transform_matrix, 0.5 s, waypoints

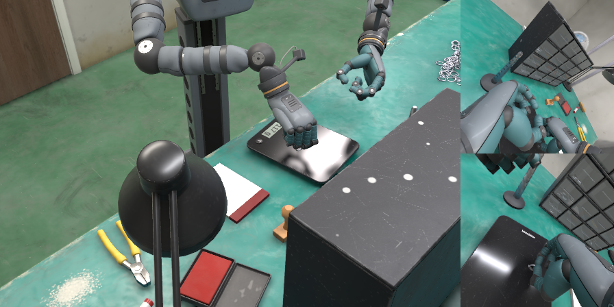R 561 0 813, 5 1 -100, 95 32 5, 0, tips 18 41 106, 19 53 108, 6 44 70, -10 40 62, -21 39 56. L 555 108 938, 18 -97 -19, -95 -22 22, 4, tips 17 -33 107, 18 -62 108, 6 -44 74, -10 -40 66, -21 -39 59. Camera 1328 -457 1581, -70 26 -66, 38 92 -3
right matrix: -0.316 0.947 0.051 0.561 0.949 0.316 0.008 0.000 -0.008 0.051 -0.999 0.813; gripper: 0.000; thumb: 0.018 0.041 0.106; index: 0.019 0.053 0.108; middle: 0.006 0.044 0.070; ring: -0.010 0.040 0.062; little: -0.021 0.039 0.056
left matrix: 0.259 -0.949 0.179 0.555 -0.140 -0.220 -0.965 0.108 0.956 0.225 -0.190 0.938; gripper: 0.004; thumb: 0.017 -0.033 0.107; index: 0.018 -0.062 0.108; middle: 0.006 -0.044 0.074; ring: -0.010 -0.040 0.066; little: -0.021 -0.039 0.059

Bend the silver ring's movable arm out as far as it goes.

right matrix: -0.315 0.948 0.050 0.560 0.949 0.315 0.008 0.001 -0.008 0.050 -0.999 0.811; thumb: 0.020 0.056 0.096; index: 0.022 0.037 0.096; middle: 0.006 0.044 0.065; ring: -0.010 0.040 0.058; little: -0.020 0.039 0.053
left matrix: 0.258 -0.949 0.179 0.555 -0.140 -0.220 -0.965 0.108 0.956 0.224 -0.190 0.938; gripper: 0.005; thumb: 0.017 -0.033 0.106; index: 0.018 -0.061 0.108; middle: 0.006 -0.044 0.075
